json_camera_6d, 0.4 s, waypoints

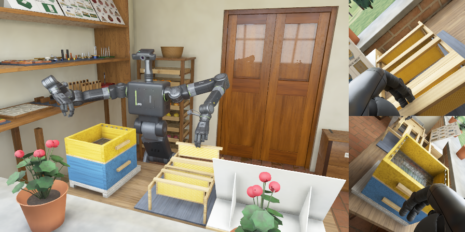R -663 -10 1553, -1 96 27, 91 13 -41, 27, tips 15 25 124, 24 68 126, 6 68 126, -10 40 66, -21 39 60. L 143 168 1464, -2 97 22, 33 -20 92, 16, tips 14 -30 124, 23 -61 125, 7 -61 125, -10 -42 56, -22 -42 51. Base. Camera 785, 1 -96 -27
{"right": {"position": [-0.663, -0.010, 1.553], "rotation": [0.425, -0.240, 0.873, 0.905, 0.126, -0.406], "gripper": 0.027, "thumb": [0.015, 0.025, 0.124], "index": [0.024, 0.068, 0.126], "middle": [0.006, 0.068, 0.126], "ring": [-0.010, 0.040, 0.066], "little": [-0.021, 0.039, 0.060]}, "left": {"position": [0.143, 0.168, 1.464], "rotation": [-0.945, -0.092, 0.313, 0.325, -0.204, 0.923], "gripper": 0.016, "thumb": [0.014, -0.030, 0.124], "index": [0.023, -0.061, 0.125], "middle": [0.007, -0.061, 0.125], "ring": [-0.010, -0.042, 0.056], "little": [-0.022, -0.042, 0.051]}, "base": [0.000, 0.000, 0.000]}

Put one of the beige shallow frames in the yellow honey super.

{"right": {"position": [-0.663, -0.010, 1.554], "rotation": [0.425, -0.241, 0.873, 0.905, 0.125, -0.406], "gripper": 0.027, "thumb": [0.015, 0.025, 0.124], "index": [0.024, 0.068, 0.126], "middle": [0.006, 0.068, 0.126], "ring": [-0.010, 0.040, 0.065], "little": [-0.021, 0.039, 0.060]}, "left": {"position": [0.089, 0.089, 1.442], "rotation": [-0.888, -0.134, 0.439, 0.458, -0.183, 0.870], "gripper": 0.001, "thumb": [0.018, -0.057, 0.114], "index": [0.022, -0.047, 0.120], "middle": [0.005, -0.048, 0.119], "ring": [-0.010, -0.044, 0.055], "little": [-0.021, -0.042, 0.051]}, "base": [0.000, 0.000, 0.000]}
